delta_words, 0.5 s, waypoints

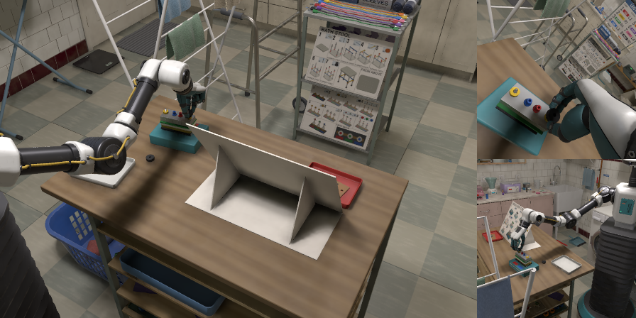R -167 863 1249, 0 100 -1, 29 1 96, 20, tips 14 28 124, 24 63 125, 6 63 125, -9 40 59, -21 41 54. Base. Camera 993, 0 65 76, 100 1 0

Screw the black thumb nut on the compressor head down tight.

R away 1 cw 57 close 14t503504499i500498499m500499499r499502499l500500499 B500500500
